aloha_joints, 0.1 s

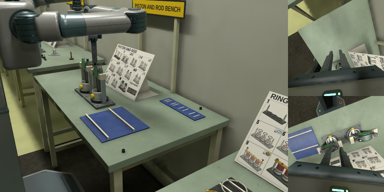R joints 93 25 -86 130 96 -92 133, 417 -57 249, 0 0 -100, 46 89 0, 30. L joints 115 66 -102 117 104 -95 123, 500 384 326, 0 -1 -100, 96 -29 0, 26. Torso joints 802. Base. Camera -128 -1360 604, 52 77 -38, 83 -56 1
[2.011, 1.159, -1.780, 2.037, 1.815, -1.661, 2.151, 0.20, 1.626, 0.439, -1.497, 2.275, 1.669, -1.609, 2.314, 0.24, 0.802, 0.000, 0.000, 0.000]

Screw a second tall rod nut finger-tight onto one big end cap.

[2.011, 1.158, -1.780, 2.038, 1.815, -1.661, 2.152, 0.20, 1.680, 0.504, -1.441, 2.267, 1.761, -1.645, 2.189, 0.24, 0.802, 0.000, 0.000, 0.000]
